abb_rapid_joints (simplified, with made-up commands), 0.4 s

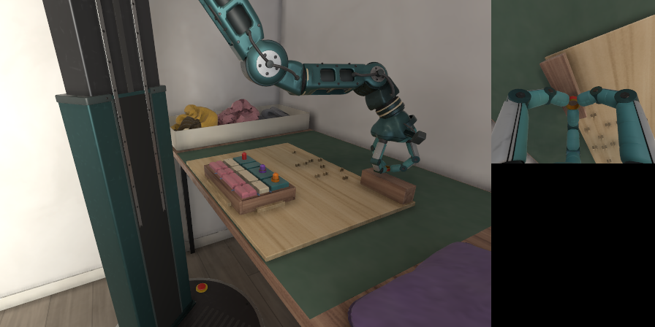R joints -39 27 62 -26 -56 -137, 499 285 76, 0 1 -100, -100 -8 0, 16, tips 0 -16 134, 14 8 134, -15 8 134. Torso joints 765. Base. Camera 488 -470 374, -44 82 -37, 89 46 -2
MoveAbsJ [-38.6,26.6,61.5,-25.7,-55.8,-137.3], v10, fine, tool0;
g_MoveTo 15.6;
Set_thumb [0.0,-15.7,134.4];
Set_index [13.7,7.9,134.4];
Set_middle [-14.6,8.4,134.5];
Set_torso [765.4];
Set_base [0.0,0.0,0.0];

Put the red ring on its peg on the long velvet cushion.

MoveAbsJ [-48.1,10.2,89.7,-27.9,-70.8,-133.9], v300, fine, tool0;
g_MoveTo 1.2;
Set_thumb [0.0,-8.2,129.4];
Set_index [2.7,1.3,125.8];
Set_middle [-2.9,1.4,125.8];
Set_base [-0.1,0.0,0.0];
